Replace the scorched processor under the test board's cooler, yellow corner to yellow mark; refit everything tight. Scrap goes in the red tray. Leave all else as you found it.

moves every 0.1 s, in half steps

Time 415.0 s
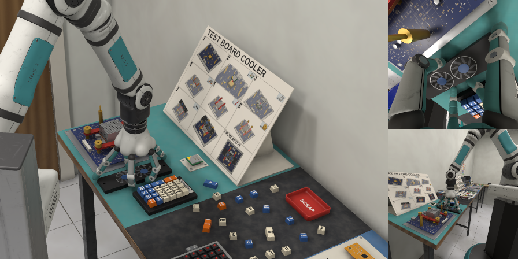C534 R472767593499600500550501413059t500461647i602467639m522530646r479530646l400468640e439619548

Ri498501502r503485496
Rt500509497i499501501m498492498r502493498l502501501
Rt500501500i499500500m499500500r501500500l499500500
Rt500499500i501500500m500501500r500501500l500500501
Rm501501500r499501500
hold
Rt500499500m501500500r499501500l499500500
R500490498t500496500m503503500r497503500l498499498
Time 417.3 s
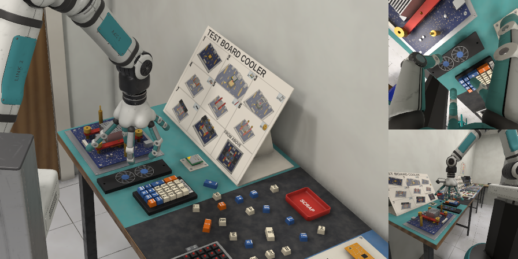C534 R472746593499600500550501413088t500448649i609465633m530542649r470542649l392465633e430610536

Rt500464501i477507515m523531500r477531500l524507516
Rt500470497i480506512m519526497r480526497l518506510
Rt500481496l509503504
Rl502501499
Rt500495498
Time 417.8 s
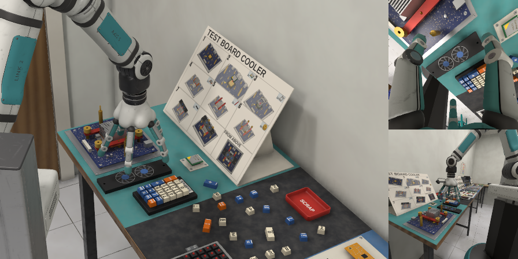C534 R472746593499600500550501413158t500410647i586472647m552572647r447572647l417473649e430610536

Rt500499499r500501499
R496498503t500504500i496502500m499498500r502498500l501500498
R493496507t500508500i493503500m497495500r504495500l505502499
R488494511t500511500i491503500m495493500r505493500l508503500
R486494511500500498500t500510499i491503499m494492499r506492499l509503499
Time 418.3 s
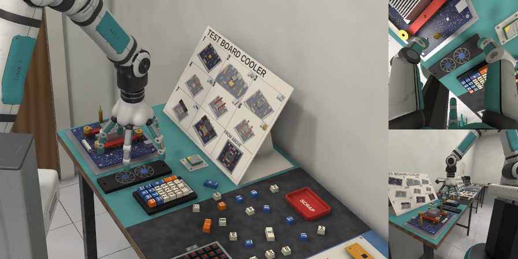C534 R471745595499600500550501413150t500417647i579475647m549567647r451567647l421475647e430610537

R483492518t500509499i490503499m494492499r506492499l510503499
R477492525502502498500t500507500i490503500m494492500r506492500l510503500
R470490531502502498500t500506500i490503500m494492500r506492500l510503500
R468490531502502498500t500505500i490503500m494491500r506491500l510503500
R466490534501504496500t500506500i489504500m493491500r507491500l511503500
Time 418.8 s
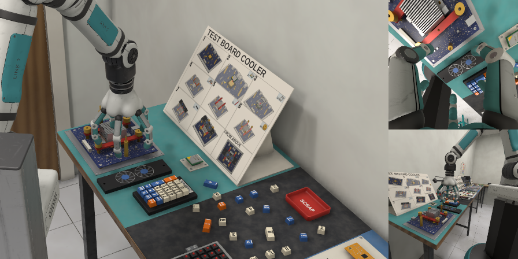C534 R463743603502600501548500412118t500430646i562480647m539553647r461553647l438480646e426609538

R465492536501504496500t500507500i489504500m493491500r507491500l511504500
R463492538501504496500t500508500i489504500m493491500r507491500l511504500
R463492540501504494500t500509500i489503500m493491500r507491500l511504500
R461492541503504493500t500509500i489503500m493490500r507490500l511504500
R461496539503504493500t500508500i489504500m493490500r507490500l511504500
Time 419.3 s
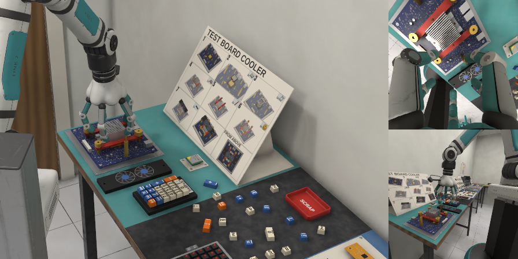C534 R453741614508600502545498410086t500443646i546485647m528539647r472539647l454485647e422610542

R463496538503504493500t500509500i488504500m493490500r507490500l511503500
R463498538503506493500t500510500i488504500m493490500r507490500l511503500
R463502538503506493500t500511500i488504500m493490500r507491500l511503500
R463506540503504493500t500511500i489504500m493490500r507491500l511504500
R463508538503504493500t500511500i489503500m493491500r507490500l512504500
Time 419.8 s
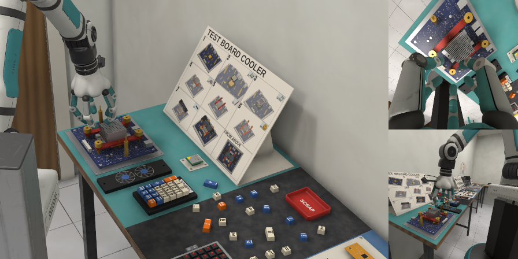C534 R443742625515599503540496409053t500459647i529491647m518525647r482525647l470490647e418612548

R463508538503506493500t500511500i494502500m496495500r503495500l505502500
R466514534503504495500t500511500i495501500m497496500r503495500l505502500
R475526526503504495500t500511500l503501500
R482534520t500502499i494502498m496494498r504495498l506502498
R484536520502502498500t500510495i483506491m489485491r511485491l517505491
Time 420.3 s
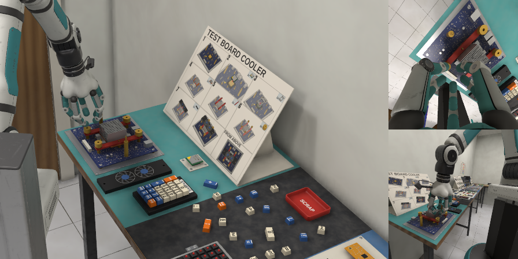C534 R436748632519598504537496407034t500473646i522493647m514519647r486519647l477493647e414617556

R486532513502502498500t500502500i501500500m500500499r500501500l500499500
R493526506t500503500i498501499m499498499r502498499l503501499
R500522500t500508497i491503495m495493495r506493495l509503495
R502522498t500499501i505498502m504505502r497505502l495499502
R502518498t500498502
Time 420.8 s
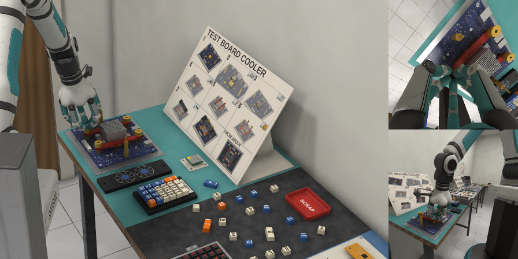C534 R435756634520598504536496407014t500480643i512496642m508511642r493511642l488496642e414621561

R502512498m506509505
R501514496r493508505l489496505
R501516496r492510506l487495506
R501518496r490511506l485494507
Rr489512507l483493508
Rr488513508l481492509
Rr487514509l479490510
Rr486516509l477489510
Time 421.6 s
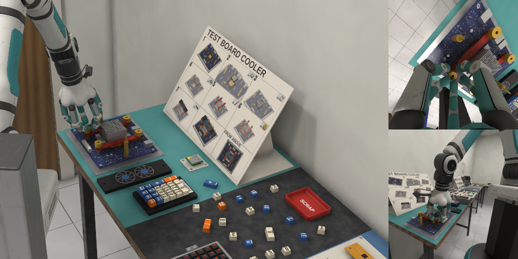C534 R434756635520598504536497407027t500476646i522493646m514519647r491514642l486497641e414621562

R501514494t500496500i504499500m503503500r482521509l471487510
R500508492r481523509l469485510
R501498494i504499500r494507502l466485510
R499492496r505494497l464485510
R500482498r508490496l500501499
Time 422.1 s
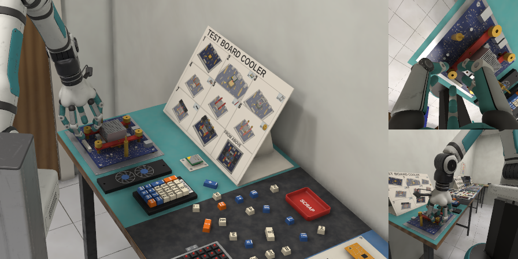C534 R435756634520598504536496407048t500472646i526492646m516522647r476532650l460485651e414621561

R502480498r506493497l515507496
R502486498l518508495
Rl511505497
hold
hold
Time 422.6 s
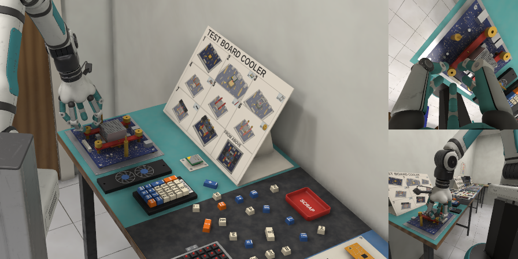C534 R434753634520598504536497407040t500472646i527491646m516522647r483523647l472491647e414620560

R502506498m499499500r501499500
R502516498t500504499i495502498m496495498r504495498l506502498
R502520498t500501500i499500500m499500500r501499500l501501500
R502516498t500503499i496501499m498497498r503497498l504502498
R502512498t500499501i501499501m502502501r499501501l499500501
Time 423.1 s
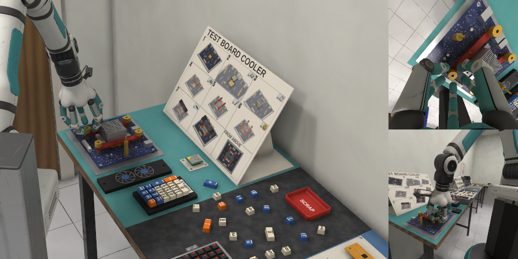C534 R435757634520598504536496407035t500474646i524492646m514520646r485521646l476492646e414621562

R502510498
Rl498499501
hold
hold
Rt500504500i497501500m498497500r503497500l504501500
Rt500506500i496502500m497496500r503496500l505502500
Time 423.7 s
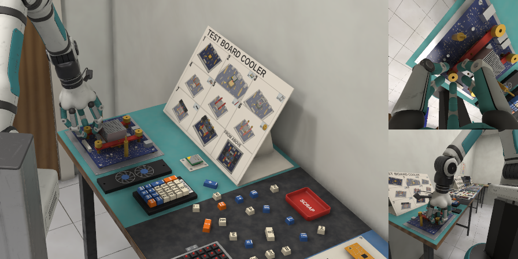C534 R435758634520598504536496407037t500473647i525491646m516521647r484521647l474492647e414622563

Rt500506500i496502500m497496500r504496500
Rt500506500i496502500m497496500r503495500l505502500
R502500498500498500500t500506500i496501500m497496500r503495500l505501500
Rt500506500i495501500m497496500r503495500l505501500
Rt500506500i495501500m496496500r504495500l506502500
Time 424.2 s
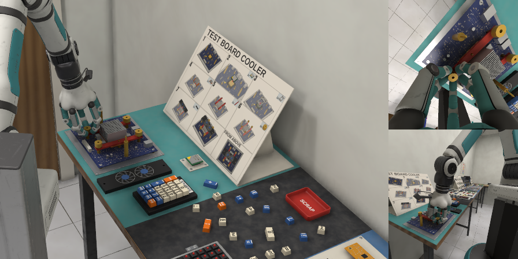C534 R435758634520598504537496407021t500482647i519494647m512516647r489515647l482494647e414622563

Rt500501499i495502500m496496499r501499499l501500499
R502498498500498500500i495502500m496495500
R502500498498494498500t500504498i499501499m499498499r503496498l503501498
R500498498496478499500t500510496i493502495m495493495r507491495l511504495
R500498498491456498500t500514494i488504492m492489491r510487492l516506492
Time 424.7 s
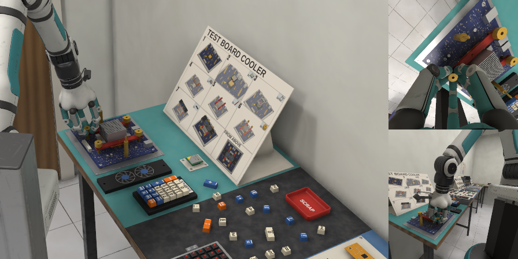C534 R435758634520598504543495410017t500484647i515495647m510513647r490514647l483495647e414622563

R502498498485430497500r510487492
R502498498481410496500i487504493m490488492r510486491l515504493
R502498498479400496500t500514493i486504492m489486490r511484490l516504492
R504498497479396496500t500515492i484504491m488485489r513483488l518505490
R504498497479396496500m488484488r513482487l519505489
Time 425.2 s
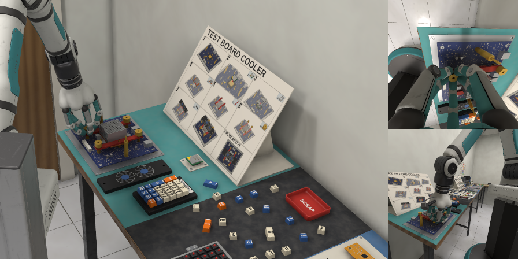C534 R434758634520598504590483461016t500485647i514496646m509513647r490513648l484496647e414622563

R504498497479396496500
R504498497476396495500r514482486
R504498497478396494500
R504498497478398494500
R505498497478398494500
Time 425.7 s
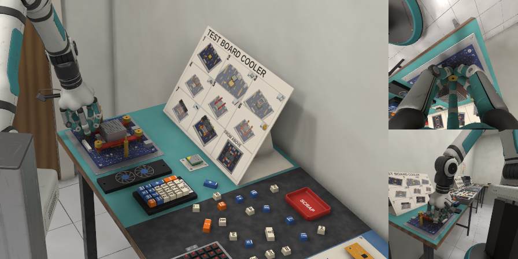C534 R434758634520598504582481555015t500485647i513496645m509513647r490513648l484495647e414622563

R505498497478396494500
R505496497479396496500i486503492l520506487
R506498499478396494500
R506498499478396494500
R506496499478396494500
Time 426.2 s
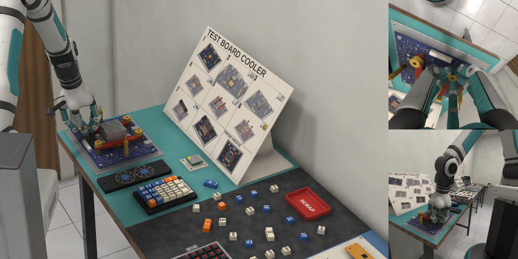C534 R434758634520598504501495600015t500485647i513496645m508512646r490513648l484495648e414622563

R506498499478398494500i487503493m489486490r515482486
R504498499478398494500
R504498501478396494500
R504498501478396494500
R504498499480396494500t499516491m489488491r514483487l520507487
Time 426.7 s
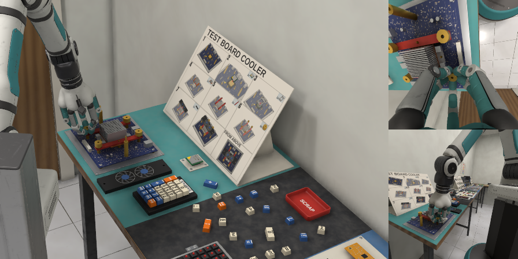C534 R434758634520598504415515550014t500484648i513495645m509511646r490512647l484495648e414622563

R504498501480396494500
R504498501478396494500
R504498501478396494500
R504498501479398496500
R504498499479398496500
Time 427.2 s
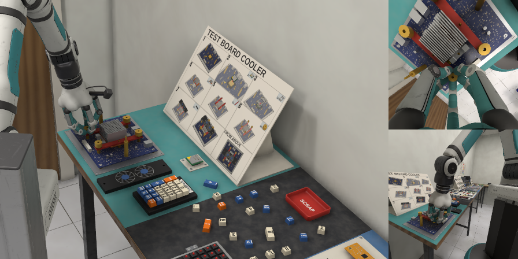C534 R434758634520598504412519456014t500484648i514494646m509512646r490512647l485495647e414622563

R502498500480396494500
R502498500480396494500t499517490i484504490m488488490r513484488l519506488
R502498500481400496500
R504498499483416495500
R504498499487436497500
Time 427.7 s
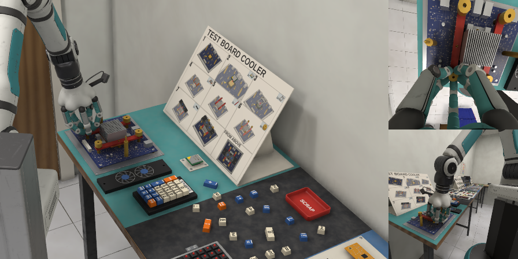C534 R434758634520598504474509404015t500485648i515494647m509513646r492513647l485496646e414622563

R502498500493464497500t499516491i483506490l518504490
hold
hold
Rt499512494i487504492m490489493r508487492l514503493
R504496499t500504498i495501498m497496498r503495498l505501498
R504494497t500499500i501500500m500500499r500501500l500501500
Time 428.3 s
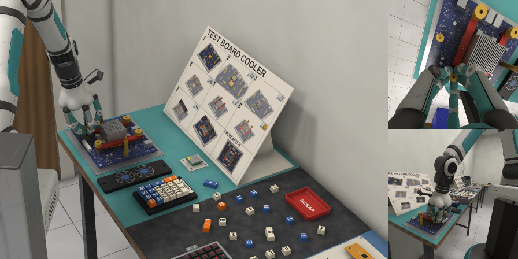C534 R434758634520598504497505400016t500485648i515494647m509513647r491513647l485496647e414622563

R504492497502504500500m500500499l500500499
R502490498504524501500t500500499m500500499r500500499l500500499
R502490498511548502500t500500499i501500500m501501500r500500499l500500499
R502494500515574503500t500497499i503499500m502503500r499502499l499499499
R502496498519592502500t500493500i505498500m503504500r497504499l495498500
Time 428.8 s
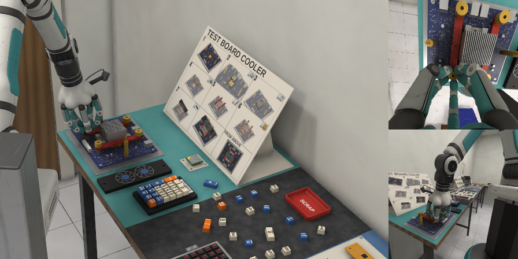C534 R434756634520598504465511407020t500482647i517494647m511515647r490516647l482495646e414621562

R502498498521600504500t500495500i503499500r496503499
R500500498521602504500m501501500l497498500
R502500498521604504500t500501499r499500500l500499500
R502498498521604504500l501500500
R502498498521602504500i500501499
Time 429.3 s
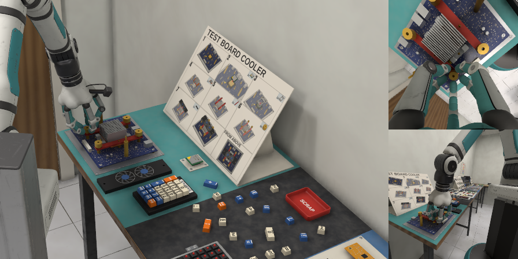C534 R435756634520598504405521477028t500478647i520493647m513518646r487518646l479493646e414621562

R502498498521602504500
R500498498523604503500r500499500
R500498498523604503500i501500500
R502498500521602504500
R502498500521602504500
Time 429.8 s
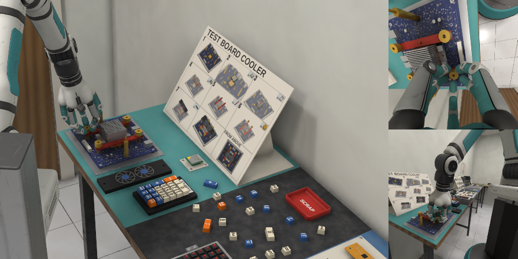C534 R434756634521598504421514559027t500479646i520494646m512518646r487517646l479493646e414621562

R502500498522602506500
R502500498522602506500
R502498498521604504500
R500498498521604504500
R500498498523602503500
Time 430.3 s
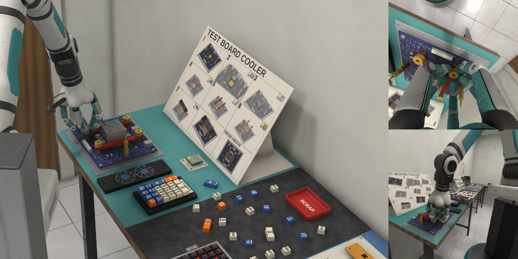C534 R434756634520598504512494599027t500479646i521493646m512518646r487517646l479493646e414621562

R502498498523602503500
R502498498521604504500
R502498498521604504500
R502498498521602504500
R502500498521598504500
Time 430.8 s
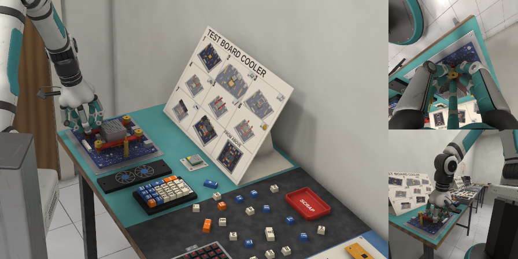C534 R435756634521598503587480546027t500479646i521493646m512517646r487517646l479493646e414621562

R502502500519584504500
R500504500515564503500
R500502498509536502500
hold
hold
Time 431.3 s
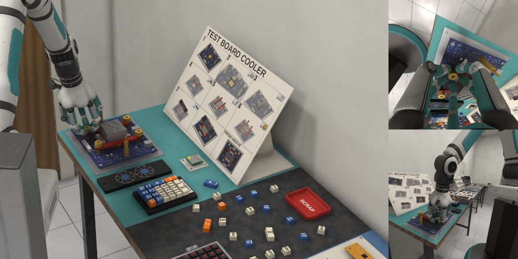C534 R434757634520598504598480498027t500479646i521493646m512517646r487517646l479493646e414622562

hold
R502502498t500503500i497501500m498497500r502498500l503501500
R502506498t500504500i496501500m497496500r503497500l504501500
R502504498500498500500t500505500i496501500m497496500r503497500l505501500
Rt500505500i495501500m497496500r503496500l505501500
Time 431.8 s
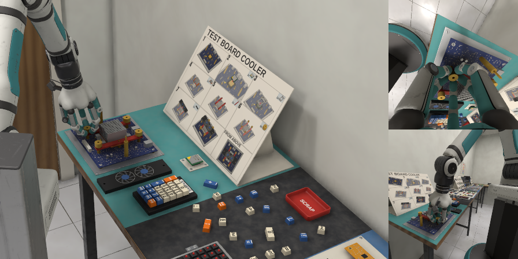C534 R434758634520598504598480499019t500482647i517494647m510514647r490515646l483494647e414622563

Rt500499500i495501500m497496500r503496500l505502500
R502498498498496498500i497501500m500500499r503496500l500500499
R502500500496478499500t500506497i494502496m496494496r504495496l507502496
R502500500491454498500t500512495i487505492m492488492r507490492l514505492
R502498498485428497500t500515493i482506489m489484489r511485488l519507489
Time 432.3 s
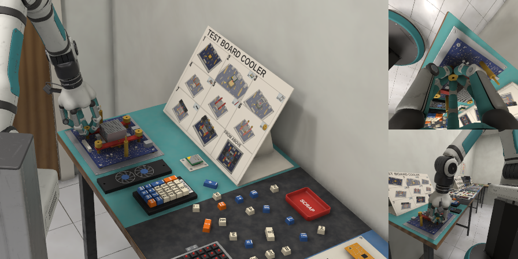C534 R434758634521598504595479523016t500484647i515495646m509513646r490513646l485495647e414622563

R502498498481408496500
R502498498479400496500
R502496498479398496500i484505490m490484489
R502496498479396496500r512486489l518506488
R504496497478396494500
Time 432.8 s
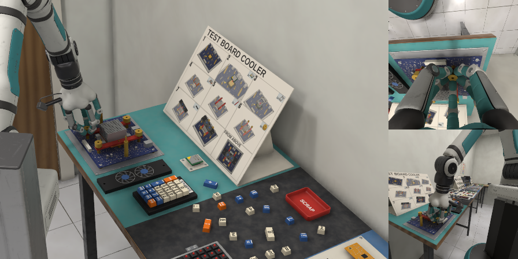C534 R434758634520598505546487588015t500484646i514496646m507513646r490512646l484495647e414622563

R504496497478398494500
R502496498476398495500i484504491m492484490
R504498497476396495500
R504498497478396494500
R504496497479398496500
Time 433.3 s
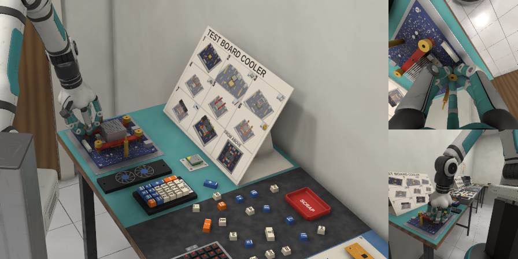C534 R434758634520598504446507584015t500484647i514495646m507513645r490512646l484495647e414622563

R504496497478398494500t500514492i485505491m493485491r512488490l519506488
R504498497478396494500
R504498497478396494500
R504498499478398494500
R504498499478398494500r510489492
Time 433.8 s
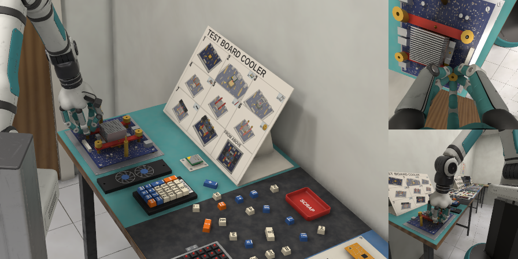C534 R434758634520598504402520503014t500484647i515495646m508512645r492512645l485496647e414622563

R504498499478396494500
R504498499478396494500
R504498499478396494500t500515491i483506489l519505488
R504498499478398494500
R504498499479398496500
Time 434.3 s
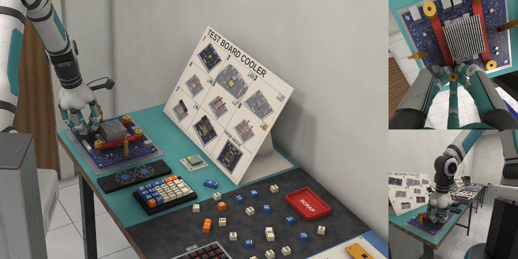C534 R434758634520598504443515419014t500484647i516495647m509512646r492512645l486496646e414622563

R504498499481400496500r508490493l518503489
R504498499483414495500
R504498499487436497500
R504498499493464497500
hold
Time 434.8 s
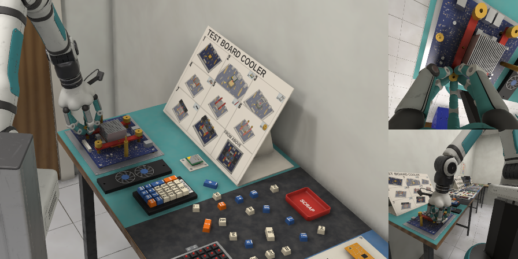C534 R434758634520598504497504400015t500484646i516495647m509513646r493513645l486496645e414622563

Ri481506488m490484489l517502490
hold
Rt500511493i486505491m492488492r505492495l513502493
R504496499t500504498i495502498m497496498r502497499l505501498
Rt500499500i501500500m501500500r500501500l500501500
R504494499m501500500
R504492499502506500500t500499500i501500500m501500500r500500499l500500499
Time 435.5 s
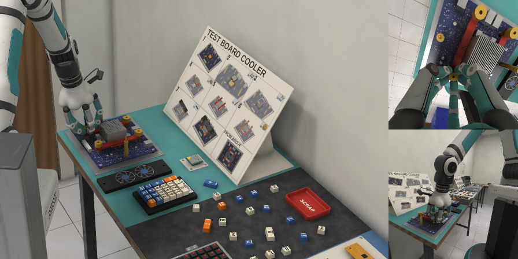C534 R434757634520598504497505400019t500483647i517495647m510514647r491515646l483496646e414622563

R504490497506524501500m501500499r500500499l500499499
R502490498510548500500t500497500i503499500m502502499r499501499l499498499
R502494498515574501500r499502499l499498499
R500498500519592504500l499499499
R502500498521602504500l499500500
